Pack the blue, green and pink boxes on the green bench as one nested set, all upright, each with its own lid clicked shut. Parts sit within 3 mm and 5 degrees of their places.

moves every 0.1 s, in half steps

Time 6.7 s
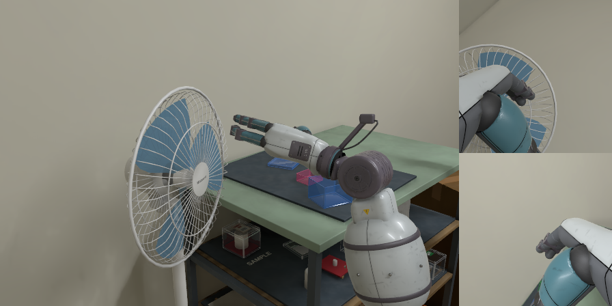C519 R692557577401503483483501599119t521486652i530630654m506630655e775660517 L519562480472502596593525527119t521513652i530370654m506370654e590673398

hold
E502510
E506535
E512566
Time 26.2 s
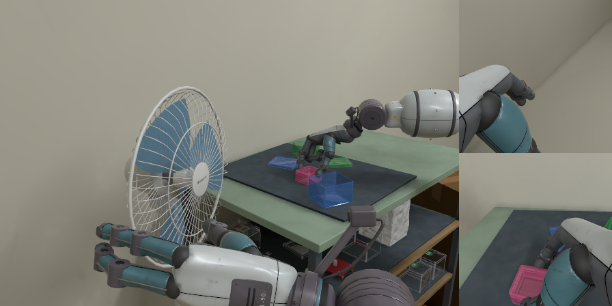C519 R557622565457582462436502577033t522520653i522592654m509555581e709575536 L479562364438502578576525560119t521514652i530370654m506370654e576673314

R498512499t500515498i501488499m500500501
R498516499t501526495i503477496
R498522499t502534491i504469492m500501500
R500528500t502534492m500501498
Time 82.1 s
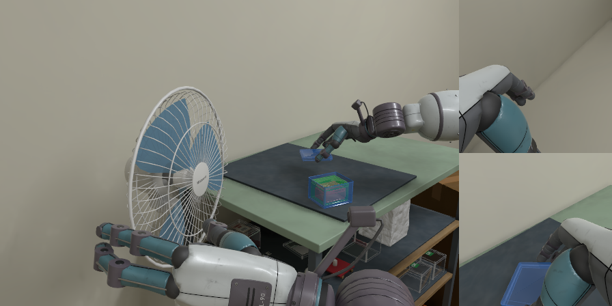C519 R567611576426567500499499600053t521507653i521607654m508554582e722570533 L479562364438502578576525560119t521514652i530370654m506370654e576673314

R572474424498460499500
R574478425499460502500e598482454
R569484428499464502500e589488454
R564490432498470499500
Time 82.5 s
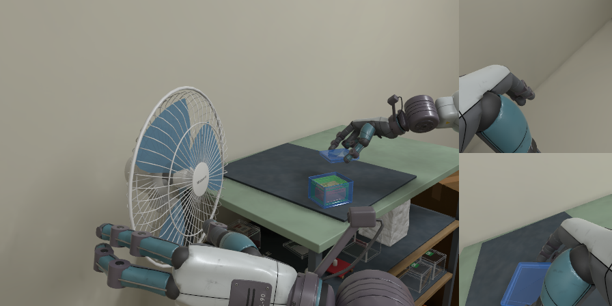C519 R582607560428567481473499596053t521507653i521607654m508554582e742566524 L479562364438502578576525560119t521514652i530370654m506370654e576674314

R555496442498478499500
R546504452498484499500
R533508463
R521508475
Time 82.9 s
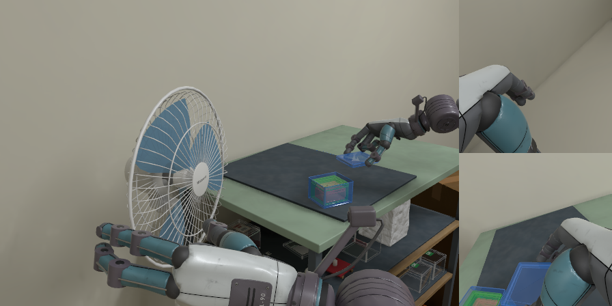C519 R591606549431567473462499593053t521507653i521607654m508554582e752564517 L479562364438502578576525560119t521514652i530370654m506370654e576673314

R510506486
R503502497500498500500
hold
hold
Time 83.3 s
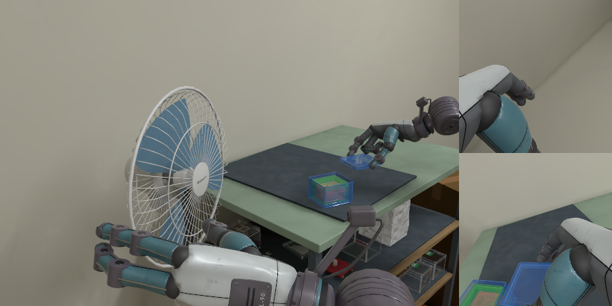C519 R593607547431567472462499592053t521507653i521607654m508554582e753564516 L479562364438502578576525560119t521514652i530370654m506370654e576673314

R488500491498500499500
R474500481
R460500471499500498500
R450500464
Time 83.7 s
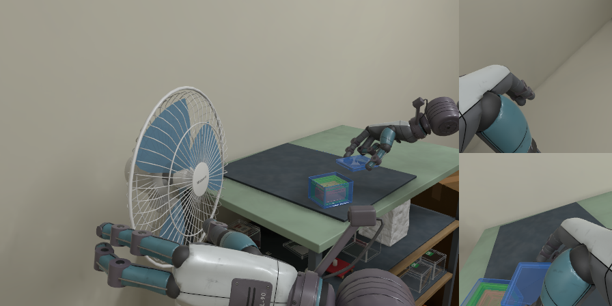C519 R588607544432567471462501592053t521507653i521607654m508554582e750564518 L479562364438502578576525560119t521514652i530370654m506370654e576673314

R441500457499500496500
R436502454497498495500
R438504454497498495500
R445506460
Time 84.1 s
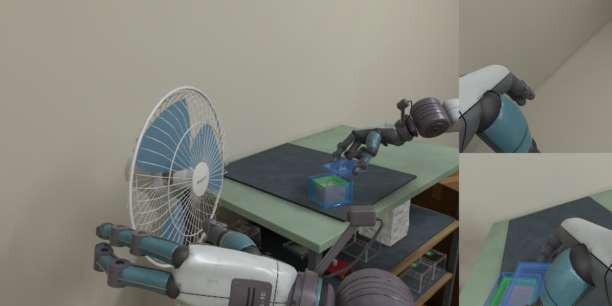C519 R577607536434569470461503592053t521507653i521607654m508554582e738566525 L479562364438502578576525560119t521514652i530370654m506370654e576673314

R455506467499500498500
R464508474499500498500
R474508481
R485508488
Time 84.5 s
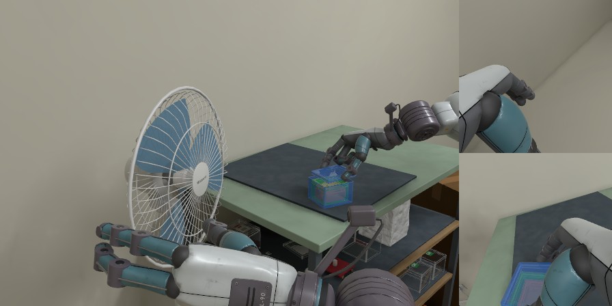C519 R568609529435570469461504592053t521507653i521607654m508554582e730568530 L479562364438502578576525560119t521514652i530370654m506370654e576673314

R493510494
R497512497
R498510501
R495504503
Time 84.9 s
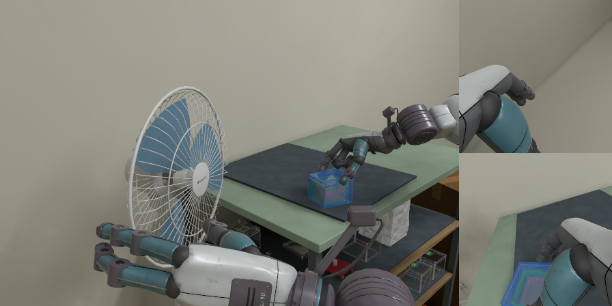C519 R567611528435570469461504592053t521507653i521607654m508554582e728569530 L479562364438502578576525560119t521514652i530370654m506370654e576673314

R495500503
R495500503
R498502501501500502500
R498504499501500504500
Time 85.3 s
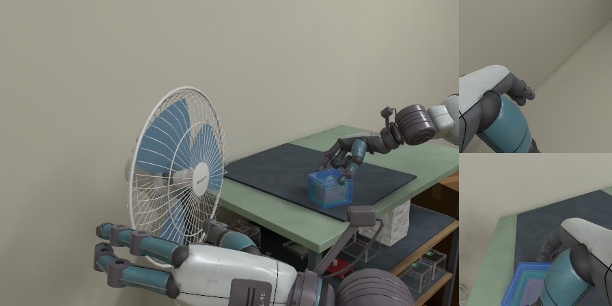C519 R566611529435569469461504592053t521507653i521607654m508554582e727569530 L479562364438502578576525560119t521514652i530370654m506370654e576673314

R501506498503500505500
R502506499503500505500
R502506499
R500504500501500502500
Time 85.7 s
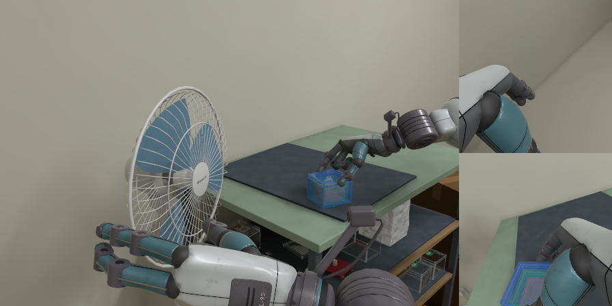C519 R566612529433568470461501592053t521507653i521607654m508554582e729569530 L479562364438502578576525560119t521514652i530370654m506370654e576673314

hold
hold
R500506500
R500510500
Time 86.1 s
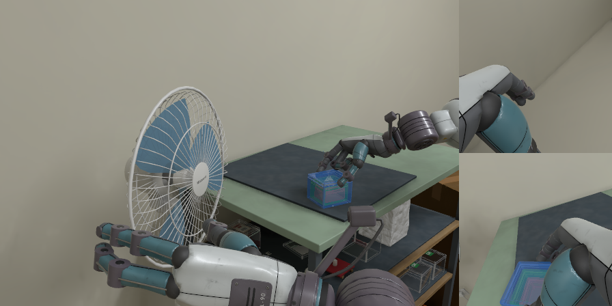C519 R566612529432567471461500592053t522507653i521607654m508554582e729569530 L479562364438502578576525560119t521514652i530370654m506370654e576673314

R500510500
hold
hold
R498510499t498509500i500490500m500501500
R498514499t499520499i502480499m500501501
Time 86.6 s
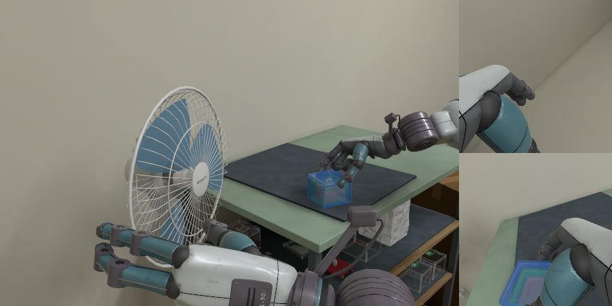C519 R566613529432567471461500592053t522507653i522607654m508555582e729569530 L479562364438502578576525560119t521514652i530370654m506370654e576673314

R500520500t500532497i503468497m500501500
R500526500498500499500t500535496i504465496m500500499
R498530501t499536495i503463495m501500498
R498532501t500536495i503464495
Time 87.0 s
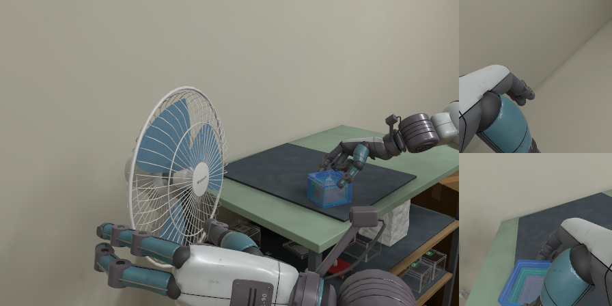C519 R566613529432567471460499592051t524509653i523606655m508555581e729569530 L479562363438502578576525560119t521514652i530370654m506370654e576673314

Rm501501498
hold
R498532501
hold
R498522501
R498514499
